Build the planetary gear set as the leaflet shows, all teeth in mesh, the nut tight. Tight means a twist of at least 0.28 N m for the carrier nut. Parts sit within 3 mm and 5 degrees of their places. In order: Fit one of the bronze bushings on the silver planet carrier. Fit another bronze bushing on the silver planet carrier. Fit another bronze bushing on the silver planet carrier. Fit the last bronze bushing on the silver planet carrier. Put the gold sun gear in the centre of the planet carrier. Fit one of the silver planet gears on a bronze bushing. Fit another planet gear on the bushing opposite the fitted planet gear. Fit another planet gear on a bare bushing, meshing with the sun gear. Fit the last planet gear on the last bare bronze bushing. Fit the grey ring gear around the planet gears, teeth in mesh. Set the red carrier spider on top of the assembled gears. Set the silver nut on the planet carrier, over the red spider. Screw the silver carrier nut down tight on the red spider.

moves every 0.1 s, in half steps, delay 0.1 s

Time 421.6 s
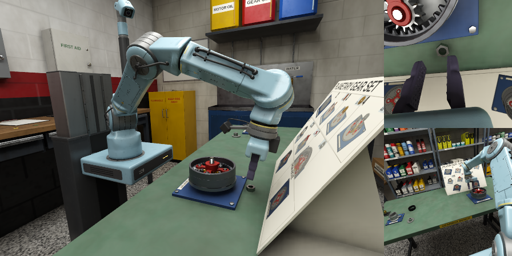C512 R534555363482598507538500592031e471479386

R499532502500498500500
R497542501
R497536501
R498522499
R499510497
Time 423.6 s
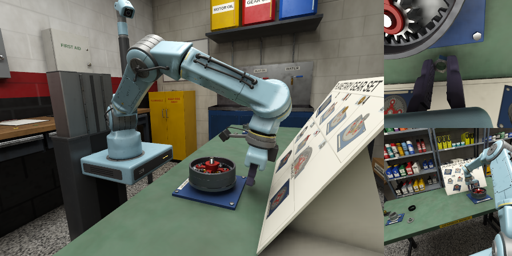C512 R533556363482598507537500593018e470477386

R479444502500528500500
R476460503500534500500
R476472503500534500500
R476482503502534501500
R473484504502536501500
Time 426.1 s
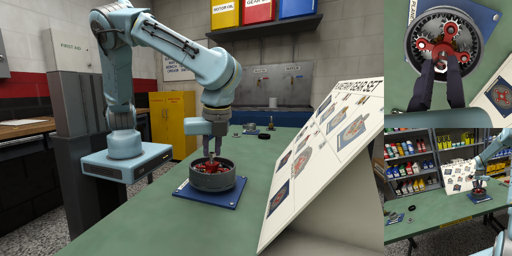C512 R511544367498598519600500509018e447458390

R500510500
R500510500
R500512500
R500510500
hold
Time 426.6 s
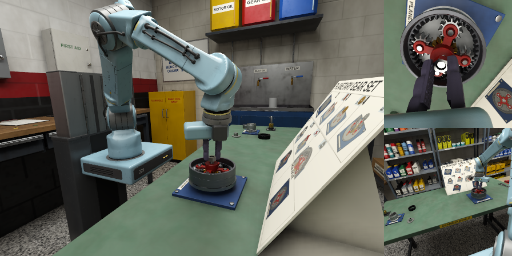C512 R511546367498598519600500509018e448459390

hold
R499504497500526500500
R501502496500554500500
R499502494500572500500
R499502494500582500500e491484516
R497502493500588500500
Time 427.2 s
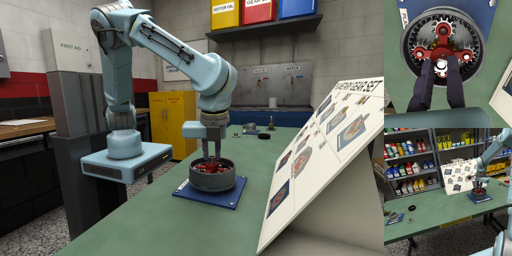C512 R511546366507598518594500466018e446456393

R496504495500590500500
R495504494500588500500
R493504495500588500500
R492504497502588501500e511478534
R494504498502588501500e514480536
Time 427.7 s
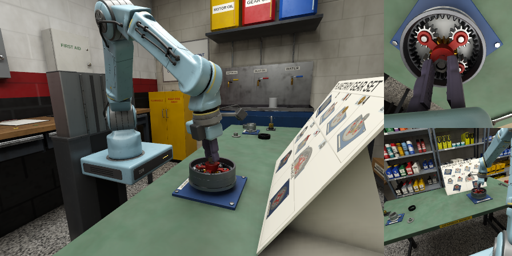C512 R510546364518598507538500407018e448449402

R493504500502588501500
R492504502502584501500
R494504501502552501500
hold
R499504502500504500500
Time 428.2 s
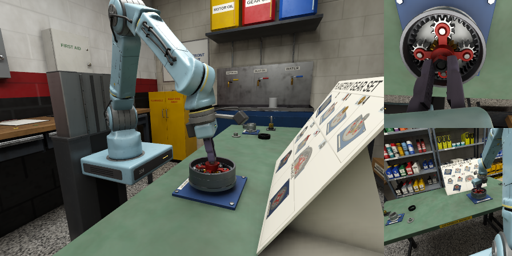C512 R509546363519598495474500403018e452446410

hold
hold
R499504502502498501511
hold
R501504503500500500500
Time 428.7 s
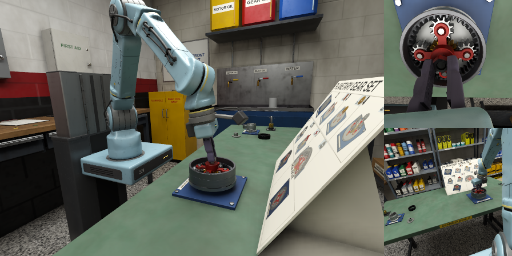C512 R508546363519598495474500403022e452446409

R501500503
hold
R498498499
R496496495502492501500
R502496494501454506500
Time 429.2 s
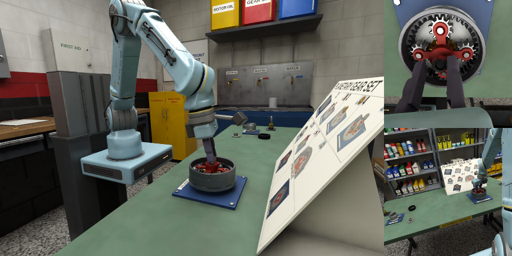C512 R508546363518598495476500403029e452446409

R509500497500416510500e489522459
R513502499499400512500e493526457
R511500502497396512500e501524467
R510500507493394510500e504518476
R510500507492396509500e504514483
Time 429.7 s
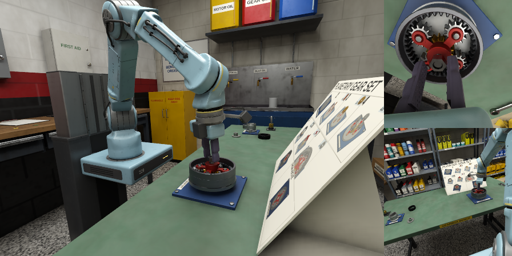C512 R511546363507600505562500422029e451451400

R509502508490394508500e505510489
R506502512488396506500e499504494
R503500514493396503500
R501500513497396501500
R498500511500396500500
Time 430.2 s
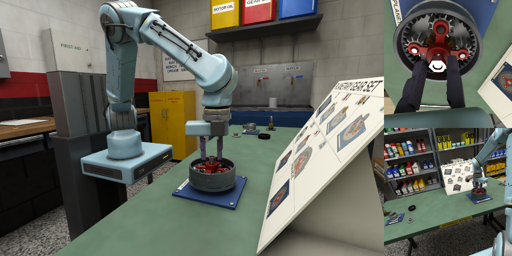C512 R512546366500600500599500512029e450453397

R497500512500396500500e476508481
R493500510500394500500e473508479
R492500509500396500500e475508480
R490500508500396500500e475508483
R488500506500396500500e474510482
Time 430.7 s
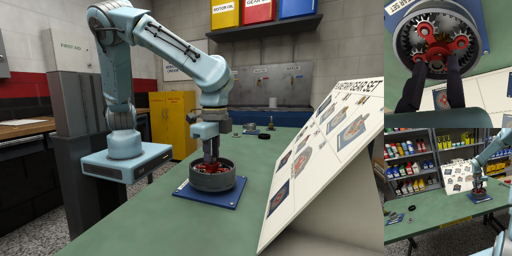C512 R510546369500600500544500590029e443455392

R488500504500396500500
R487502501500394500500
R488500497501398498500
R487500494501398498500e474516477
R488500492500400500500e476518479
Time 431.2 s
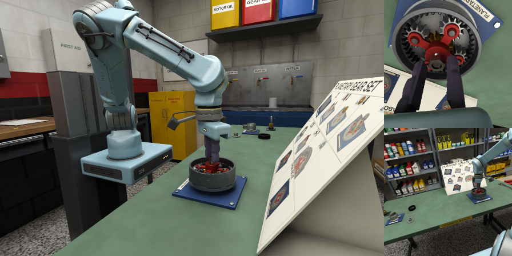C512 R507546369500600500448500586029e437459387

R491500492500402500500e479518478
R493500493500402500500e478524473
R495500489500404500500e480524476
R496502488500402500500e486522481
R499500487500406500500e490518483
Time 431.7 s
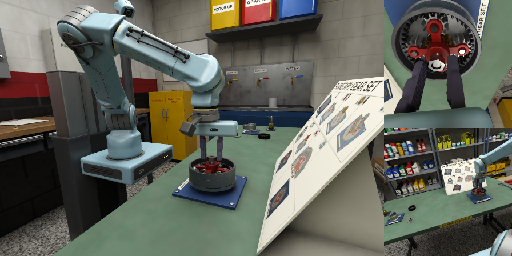C512 R505546366500600500400500509029e432465380

R501500491500424500500
R501502496500460500500
hold
hold
hold
R506500499
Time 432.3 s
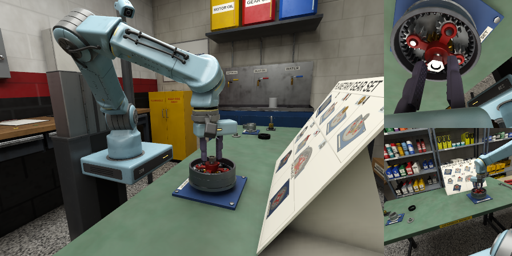C512 R505546365500600500403500474029e431466379

R508500498500500500471
R507500500
hold
hold
hold
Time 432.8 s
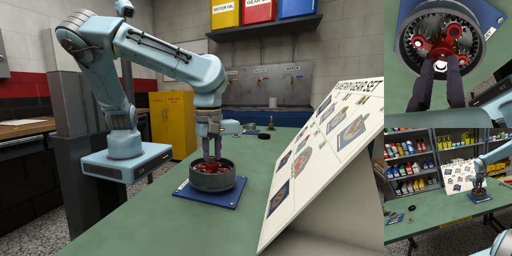C512 R507546365500600500403500474018e432467379

hold
R497500501500508500500
R497500505500546500500e517466531
R499502509500588500500e542436563
R500502510500606500500e558432578
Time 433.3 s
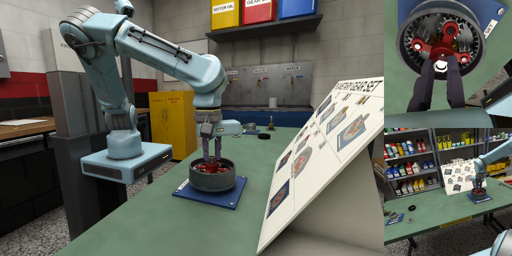C512 R507546366500600500400500508018e436460385

R503500509500606500500e551450567
R504500508500608500500e537470545
R507500507500606500500
R508500506500606500500
R509500504500610500500
